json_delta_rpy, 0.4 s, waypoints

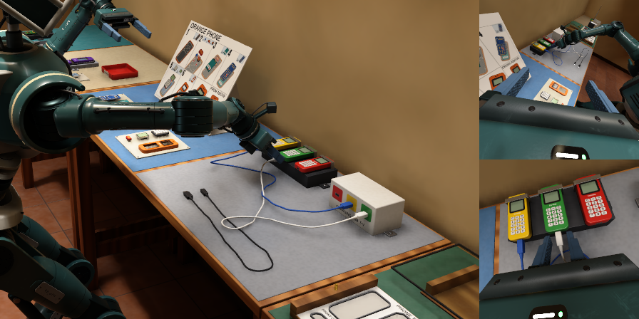R 633 -246 55, 69 -3 -72, -2 -100 2, 30. L 427 243 298, 28 -89 -37, -94 -33 8, 110. Base. Camera -308 -1578 782, 48 77 -41, 86 -51 3

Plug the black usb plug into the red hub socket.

{"right": {"position": {"x": -7.7, "y": -0.1, "z": 10.6}}, "left": {"position": {"x": 0.1, "y": 0.0, "z": -0.1}}}
